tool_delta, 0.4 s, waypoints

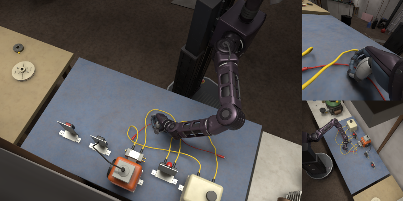R 34 1199 417, -47 88 -5, -10 0 100, 0, tips 17 33 91, 18 43 92, 6 36 59, -8 34 53, -17 33 48. Base. Camera 1197, 2 91 42, 100 -2 0

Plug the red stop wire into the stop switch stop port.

R459501463504501491500t498504498i498496497m500500496r500500497l500500497 B500500500
